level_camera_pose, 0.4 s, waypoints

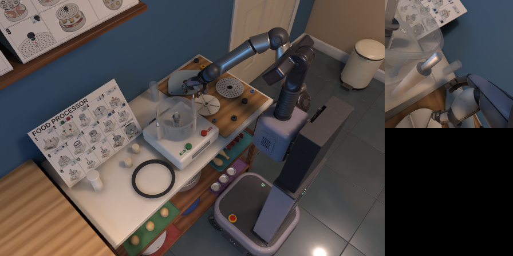R 1 1127 1065, 0 100 1, -91 0 42, 51, tips 13 8 105, 20 70 105, 5 71 105, -8 34 55. Base. Camera 1257, 0 80 61, 100 0 0
R500782516500600501409500542051t500500500i500500500m500500500r500500500 B500500500

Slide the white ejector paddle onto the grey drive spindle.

R519799523500600500427501568051m500501500
